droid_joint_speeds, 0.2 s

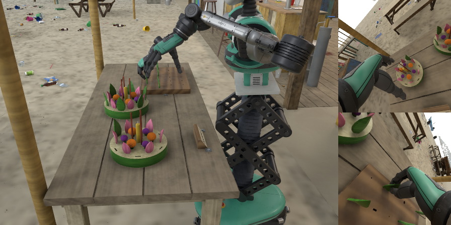R joints 93 45 -103 100 50 -63 50, 564 -180 44, -3 -27 -96, 97 22 -9, 3, tips 15 39 125, 24 57 126, 7 58 126, -10 40 63, -21 39 57. L joints 83 113 -52 136 86 -78 47, 349 401 281, -1 0 -100, -94 -34 0, 96, tips 15 12 123, 21 -106 124, 4 -106 125, -13 -107 122, -28 -104 102. Torso joints 259. Base. Camera 167 1363 612, 15 -88 -45, -99 -17 0

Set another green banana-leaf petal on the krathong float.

[0.00, 0.00, 0.00, 0.00, 0.00, 0.00, 0.00, 1.00, 0.000, 0.000, 0.000, 0.000, 0.000, 0.000, 0.000, 0.000, 0.000, 0.000, 0.000, -0.006, -0.004, 0.000, -0.004, 0.00, 0.00, 0.00, 0.00, 0.00, 0.00, 0.00, 0.00, 0.000, 0.000, 0.000, 0.000, 0.000, 0.000, 0.000, 0.000, 0.000, 0.000, 0.000, 0.000, 0.000, 0.000, 0.000, 0.000, 0.000, 0.000, 0.00]
